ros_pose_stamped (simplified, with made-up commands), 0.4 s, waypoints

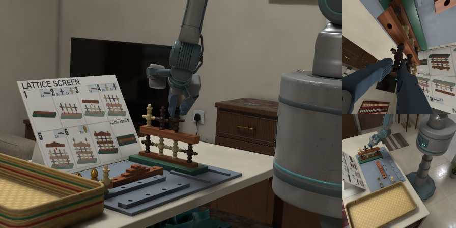R 604 -245 1051, 42 -54 -73, 78 63 -2, 17. Base. Camera -258 1245 1329, 50 -85 -17, -86 -51 5
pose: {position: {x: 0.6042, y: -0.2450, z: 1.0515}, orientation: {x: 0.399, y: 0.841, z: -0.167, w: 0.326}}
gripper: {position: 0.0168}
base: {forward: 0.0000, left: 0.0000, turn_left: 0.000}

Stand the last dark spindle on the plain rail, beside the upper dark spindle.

pose: {position: {x: 0.6036, y: -0.2453, z: 1.0405}, orientation: {x: 0.400, y: 0.839, z: -0.169, w: 0.327}}
gripper: {position: 0.0000}
base: {forward: 0.0002, left: -0.0002, turn_left: 0.000}
